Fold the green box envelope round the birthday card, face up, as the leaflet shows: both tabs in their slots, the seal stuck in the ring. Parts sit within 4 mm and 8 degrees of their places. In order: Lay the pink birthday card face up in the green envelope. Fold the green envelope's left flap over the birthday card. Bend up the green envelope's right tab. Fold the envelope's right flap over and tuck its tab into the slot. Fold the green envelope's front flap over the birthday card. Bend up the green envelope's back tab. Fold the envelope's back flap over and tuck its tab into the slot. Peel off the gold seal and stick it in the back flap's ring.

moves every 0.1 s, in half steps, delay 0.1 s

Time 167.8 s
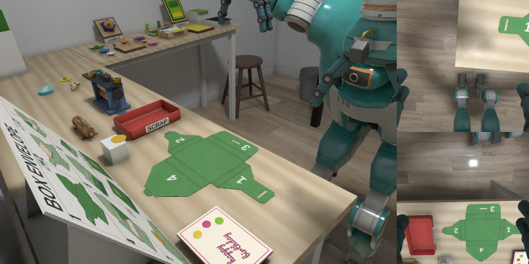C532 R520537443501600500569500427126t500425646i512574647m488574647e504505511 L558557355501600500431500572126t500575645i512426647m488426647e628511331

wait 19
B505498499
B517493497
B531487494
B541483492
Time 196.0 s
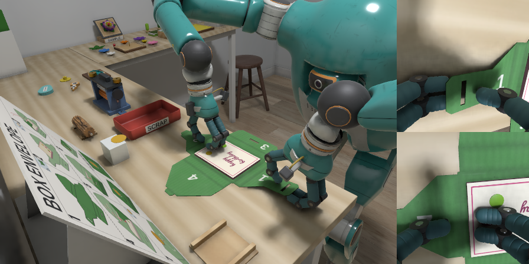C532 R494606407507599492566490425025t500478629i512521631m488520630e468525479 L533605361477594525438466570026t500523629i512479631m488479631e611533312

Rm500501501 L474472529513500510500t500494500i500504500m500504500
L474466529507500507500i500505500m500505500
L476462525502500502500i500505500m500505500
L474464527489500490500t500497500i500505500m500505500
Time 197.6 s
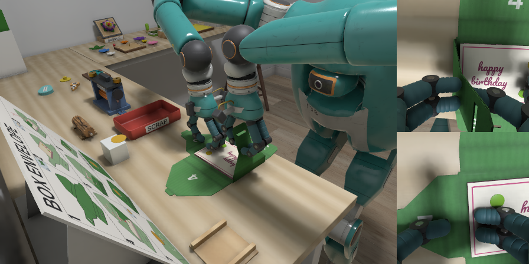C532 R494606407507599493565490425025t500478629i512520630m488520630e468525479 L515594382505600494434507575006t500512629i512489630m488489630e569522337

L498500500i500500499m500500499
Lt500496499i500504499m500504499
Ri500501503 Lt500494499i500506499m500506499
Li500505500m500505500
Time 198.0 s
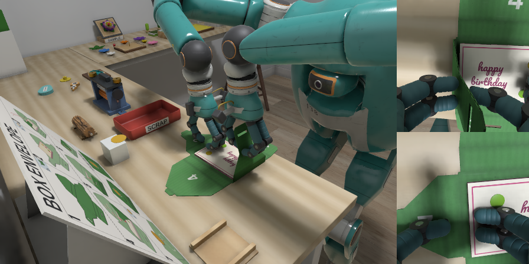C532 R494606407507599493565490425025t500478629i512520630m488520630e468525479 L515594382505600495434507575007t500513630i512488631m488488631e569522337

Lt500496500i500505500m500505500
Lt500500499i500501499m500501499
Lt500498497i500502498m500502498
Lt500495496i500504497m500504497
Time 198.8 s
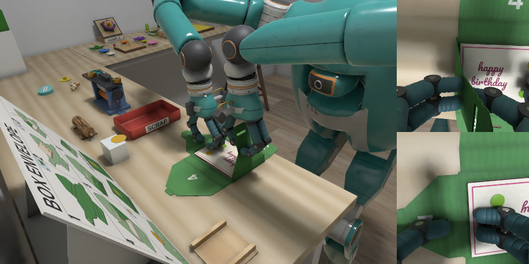C532 R494606407507599493565490425025t500478629i512520630m488520630e468525479 L515594382505600495434507575000t500508628i512492630m488492630e569522337

L503520494
L500530498
L498536500
L498536502
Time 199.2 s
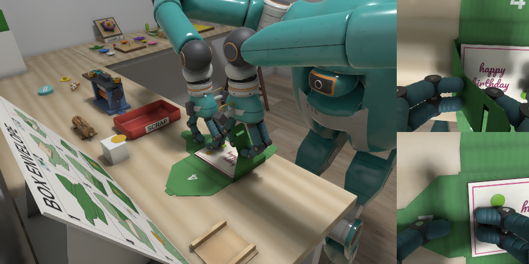C532 R494606407507599492565490425025t500478629i512520630m488521631e468525479 L516596381504600494434507575001t500511629i512492629m488492629e569523336

L496524503
Li500505498m500505498
Ri500503503 Lt500497498i500503499m500503499
Ri500504503 L495502505t500501500i500500499m500500499
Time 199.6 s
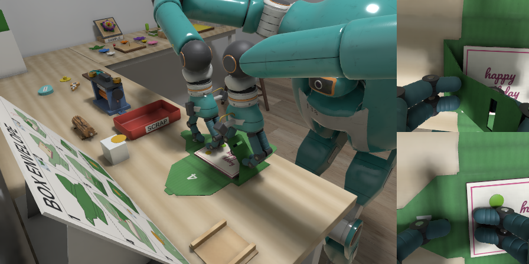C532 R494606407507600493565490425024t500478629i512519630m488520630e468525479 L516601381506600494434508574004t500511631i512490631m488490631e568525336

Rm500504503 Lt500503500i500499500m500499500
Lt500504499i500497500m500497500
Ri500505504 Lt500504499i500496500m500496500
R500512502 Lt500510499i500489500m500489500
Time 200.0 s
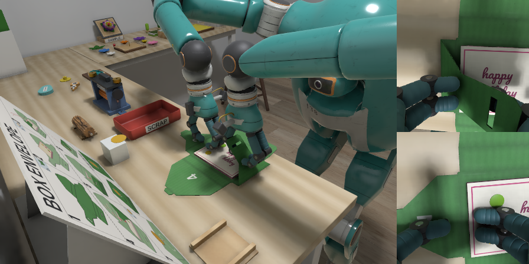C532 R494606407507600493565490425025t500478629i512520630m488520630e468525479 L515601382505600494434507575010t500515631i512488630m488487631e568526336

Lt500511500i500487500m500487500
Rm500504503 Lt500509500i500492500m500493500
Ri500505504 Lt500506500i500498500
hold
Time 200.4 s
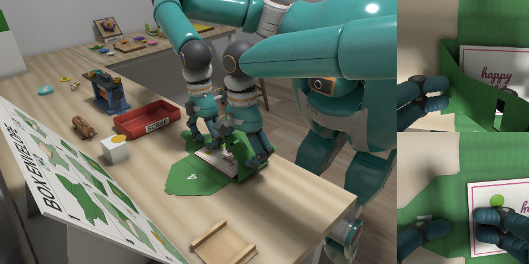C532 R494606407507600493566490425025t500478629i512520630m488520630e468525479 L515601382505600495434507575031t500525631i512477631m488477631e568526336

Lt500501499
Lt500499498
Ri500506504 Lt500498498
Lt500497499
Lt500497500
hold
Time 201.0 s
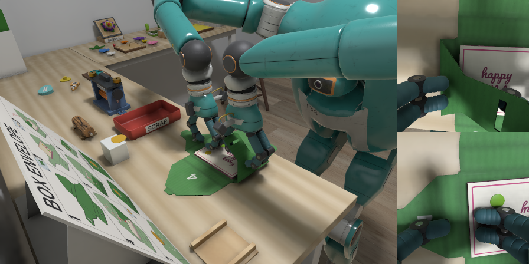C532 R494606407507600493566490425025t500478629i512520630m488520630e468525479 L515601382505600495434507575031t500526628i512477630m488477631e568526336

Rm500504503 Lt500498500
Lt500498501
Ri500506504
Rm500505503 L500502498
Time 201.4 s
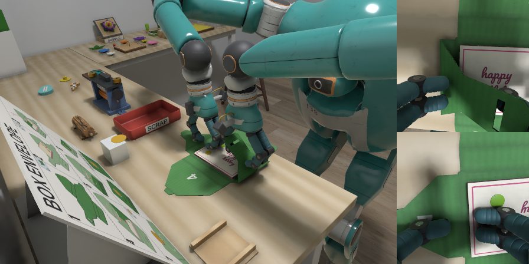C532 R494606407507600493566490425025t500478629i512520630m488520630e468525479 L515601382505600495434507575029t500523629i512477630m488477631e568526336

Ri500507505
hold
hold
R495496507 L501476496504500503500t500502500i500498500m500499500
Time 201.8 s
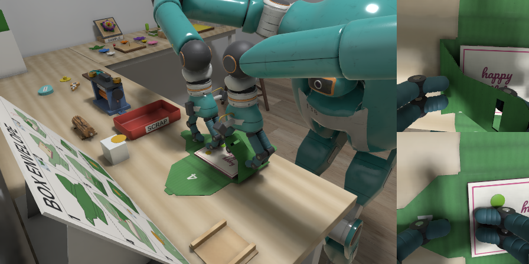C532 R494606407507600493566490425025t500478629i512520630m488521630e468525479 L515601381505600495434507575028t500523630i512477630m488477631e568526336

R486482516t500503500i500500503m500499502 L503450492507500507500t500503500e526470485
R469480536502500502500t500504499i500496498m500496498 L505434493509500509500
R454484556502498502500t500508496i500489494m500490495 L509428493511500510500m500499500
R447494564504500503500t500512494i500487493m500488494 L509428491518500515500
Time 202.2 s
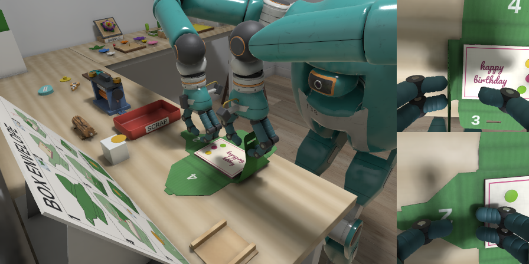C532 R487603415506600494566491425019t500482628i512519631m488519630e469524489 L516588380498600501434498575032t500526630i512476631m488476631e575519332

R448502558504500503500t500498501i500498499m500499500 L514434484523500521500
R462516541505500505500t500499501i500498500m500498500 L529462467525500524500
R479524523505500505500t500494504i500505503m500504503e501502506 L540494455524500519500
R490518511 L543514449520500515500
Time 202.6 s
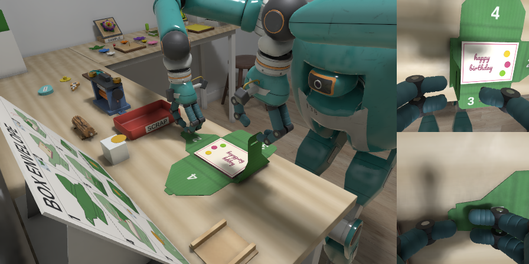C532 R479605424504600497566495425012t500484628i512514629m488514629e470525497 L521579376484597517435477573033t500526630i512476631m488476631e588519323

R498506502502500502500 L538518455515500512500
L524514475507500507500
R500500500
hold
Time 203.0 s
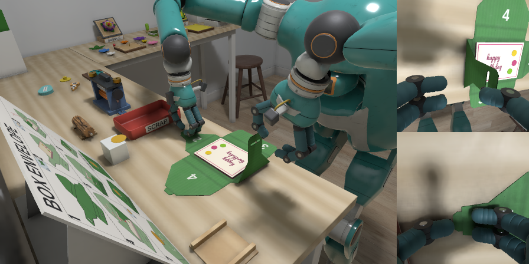C532 R479606425502600498566497425018t500482630i512517631m488517631e470525497 L527581368477594525438465570033t500526630i512476631m488475631e605524315

hold
hold
R500502502
R497504504500502500500
R498506502
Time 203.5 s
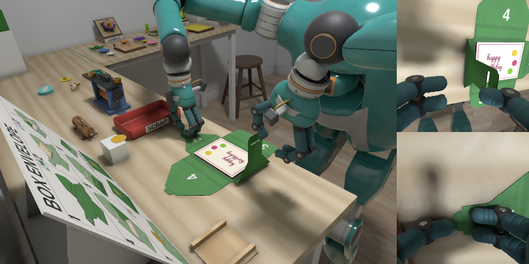C532 R478606425502600498566497425018t500482630i512517631m488517631e470525497 L527582368477594525437466570033t500526630i512476631m488476631e605524315

R500506500
R500508500
R500508500
R500500500
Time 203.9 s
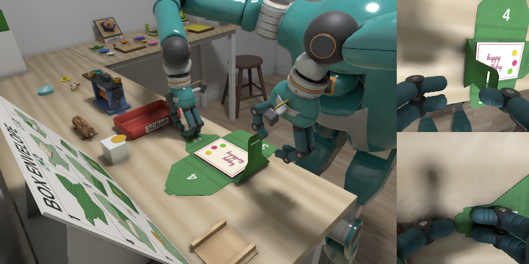C532 R478607425502600497565497424018t500482629i512517630m488516630e470525497 L527581368477594525437466570033t500526630i512476631m488476631e605524315

hold
hold
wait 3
R500502500507500505500
R500502500513500510500
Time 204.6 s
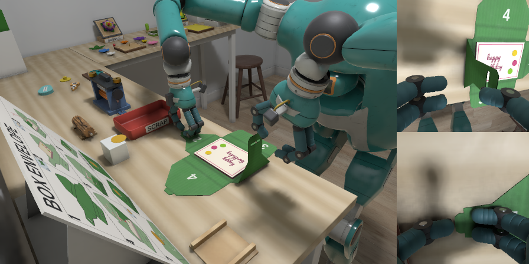C532 R478607425501600500565499424018t500482629i512517630m488517631e470525496 L527582368477594525437466570033t500526630i512476631m488476631e605524315

R500502500509500509500m500501500
hold
hold
hold
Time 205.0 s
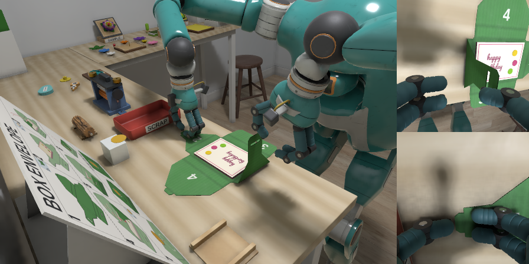C532 R478607425497600503566504425018t500482630i512517630m488517630e469525493 L527582368477594525437466570033t500526630i512476631m488476631e605524315

Ri500500501 L498528500507500507500
Rm500501501 L494554503515500512500
L484562514516500514500
L472554529516500514500
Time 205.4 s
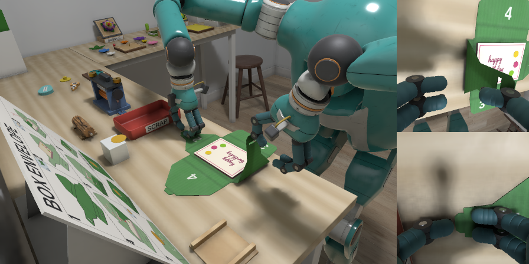C532 R478607425497600503566504425018t500482630i512517630m488517630e469525493 L525591370470590533440456567033t500526630i512476631m488475631e607531313

L467546538513500512500
L465538538509500509500
L469534532498500500500e450512513
Rm500501501 L478530525489500490500e441496520
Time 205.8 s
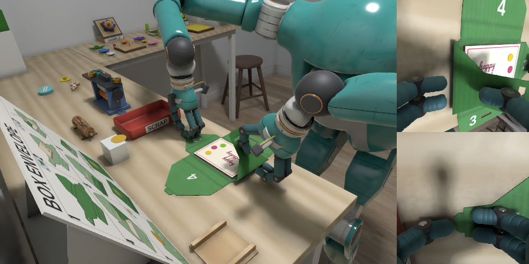C532 R478607425497600503566504425018t500482630i512517630m488517630e469525493 L518600378466586538443449564033t500526630i512476631m488475631e600538315

Ri500501502 L483520520489500490500
L484510516
hold
hold
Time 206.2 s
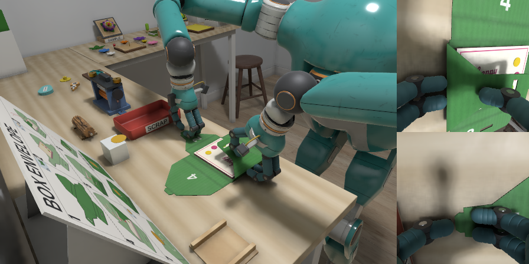C532 R478607425497600503566504425018t500482630i512517631m488517631e469525493 L515603381470589533441455567033t500526629i512475631m488475631e593537317

hold
L498500502
Ri500502501 L498500502498500498500
L497506504489500490500
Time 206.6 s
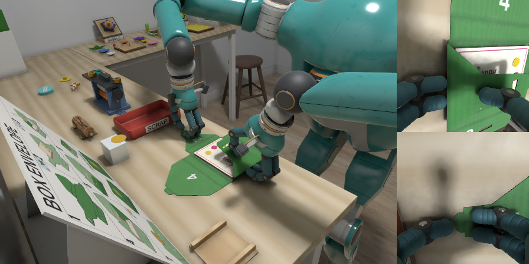C532 R478607425497600503566504425018t500482630i512517631m488517631e469525493 L515603381470589533441455567033t500526629i512475631m488475631e592537317

L497512504480500481500
L497514504478500481500
L498514502480500483500
L500512500485500488500
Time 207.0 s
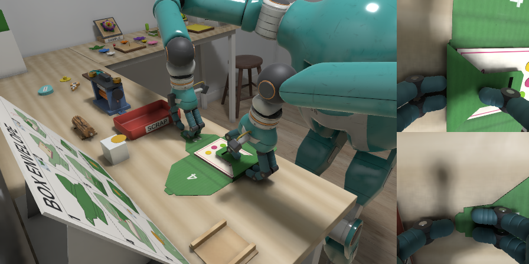C532 R478607425497600503566504425018t500482630i512517631m488517631e469525493 L515605381481596521436472572033t500526629i512475631m488475631e584535322

L500510498491500491500
L500512498495500493500
L500510500495500495500
L500510500t500501503
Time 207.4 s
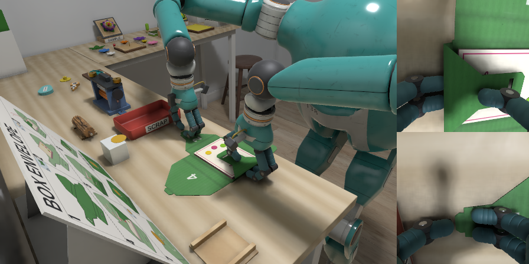C532 R478607425497600503565504425018t500482630i512517630m488517631e469525493 L515606381487598514435481573032t500524627i512475631m488475631e579533325

Lt500502504i500501500
hold
Lt500503505m500502500
Rm500501500 Lt500504505
Lt500504505i500502499m500502499
R500504500500500498500 Lt500505505i500503499
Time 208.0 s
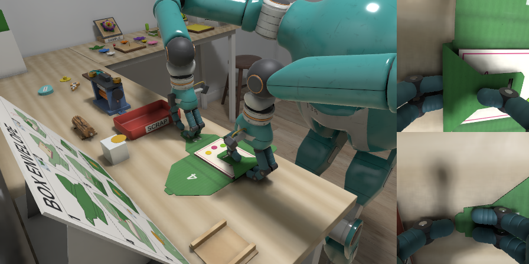C532 R478607425497600503565504425018t500482630i512517630m488517631e469525493 L515606381487598514435481573032t500524628i512474631m488475631e579533325

R502504498491500491500 Lt500505506m500502499
R503504496484500486500i500502502
R503502496489500490500 Lt500506506i500503499m500503499
R503502494498500498500m500500501
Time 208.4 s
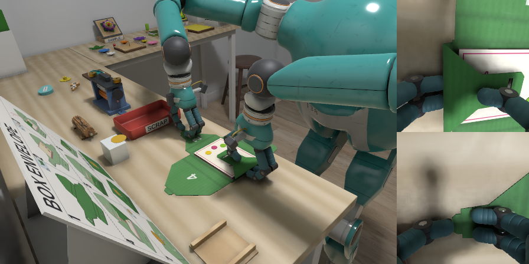C532 R479607425504600496565494425019t500482630i512517631m488518631e470526497 L515605381487598514435481573032t500524628i512475631m488475631e579533325

R503500494504500503500i500502501m500499500
R503500494507500507500 Lt500507506m500503498
R503500494509500509500
R503498494511500510500 Li500503498
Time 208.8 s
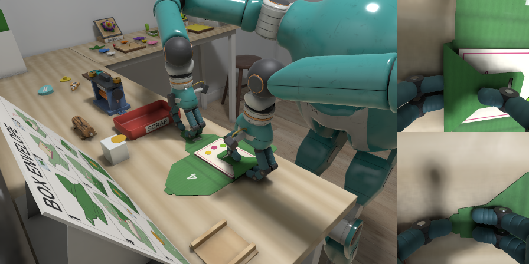C532 R479607424500600500566500424021t500480631i512517631m488517631e469525495 L515605381487598514435481573032t500524628i512475631m488475631e579533325

R503498494511500510500t500503498 Lt500508507
R503498492509500507500t500504498
R505498491507500507500t500505497 L498512500
R505498491505500505500i500501500 L498512502
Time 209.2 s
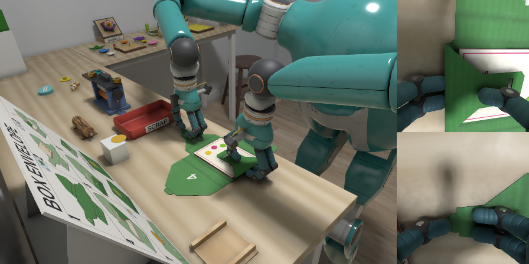C532 R480607424494600507565509425022t500478631i512518631m488517631e469525489 L515605381486598514435480573032t500525629i512476631m488476631e579533325

R508496489500500500500t500507496
R510496487495500495500t500508496i500499499 Lt500508507
R510502487485498488500t500509496 L500512500
R505508493480500481500
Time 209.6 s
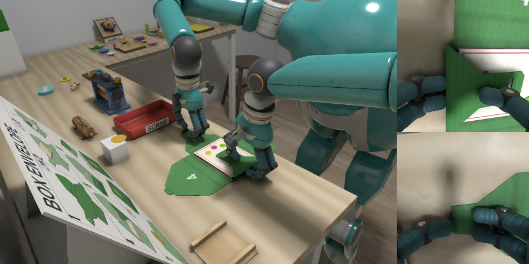C532 R482606422497600504566505425016t500484628i512518631m488517631e468525489 L515605381486598514435480573033t500526630i512476630m488476630e579533325

R498506498482500483500t500499501 L498512502t500507505
R498504498485500490500t500496502i500499500 Lt500506505
R498504498493500495500 Lt500506504i500501500m500501500
R498502500 L500512500t500505504
